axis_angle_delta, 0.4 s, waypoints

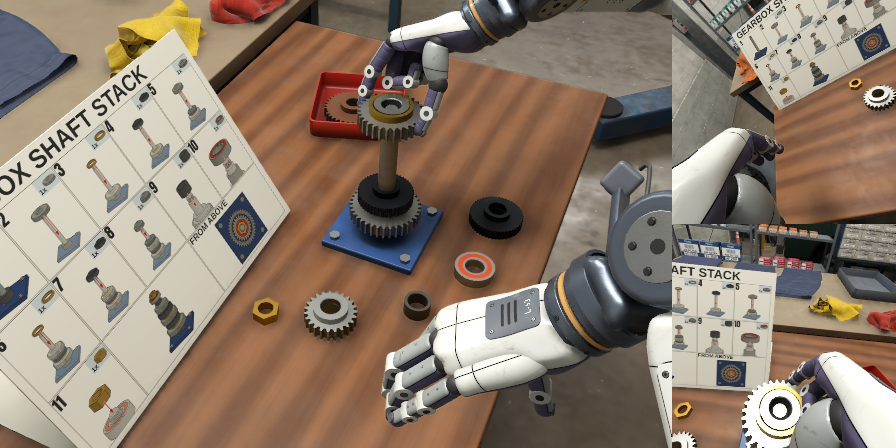R 646 -262 935, 26 42 -87, 85 -52 0, 48, tips 15 6 125, 14 92 126, 6 45 62, -10 43 56, -22 42 51. L 543 120 929, 0 0 -100, -100 0 0, 96, tips 15 12 123, 21 -106 124, 4 -106 125, -13 -107 122, -28 -104 102. Base. Camera 600 469 1435, 11 -72 -69, -99 -16 0

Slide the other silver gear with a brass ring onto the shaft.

right position: -0.1 0.0 -5.4; gripper: 3.3; thumb: 0.4 4.1 -0.8; index: 0.4 -4.0 -0.5; middle: 0.0 0.0 0.0; ring: 0.0 0.0 0.0; little: 0.1 -0.1 0.0
left position: 0.0 0.0 0.0
